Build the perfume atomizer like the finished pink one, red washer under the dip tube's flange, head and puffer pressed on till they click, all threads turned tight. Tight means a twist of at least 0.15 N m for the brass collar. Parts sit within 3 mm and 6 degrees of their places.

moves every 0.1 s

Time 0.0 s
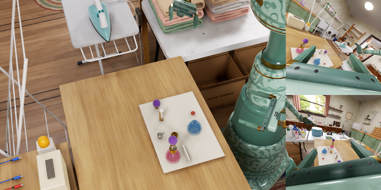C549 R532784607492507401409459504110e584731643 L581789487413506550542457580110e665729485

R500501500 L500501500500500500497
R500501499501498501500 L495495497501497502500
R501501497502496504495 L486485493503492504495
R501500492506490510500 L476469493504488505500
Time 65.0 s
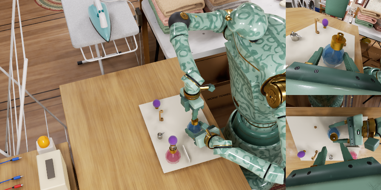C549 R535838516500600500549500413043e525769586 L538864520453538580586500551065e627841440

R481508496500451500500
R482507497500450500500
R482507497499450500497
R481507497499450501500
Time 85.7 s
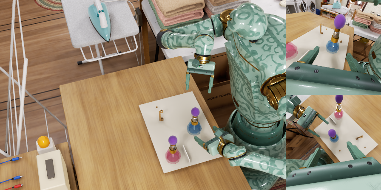C549 R543818533489588453403500523085e511807608 L549851502453538580586500551088e640815431

done
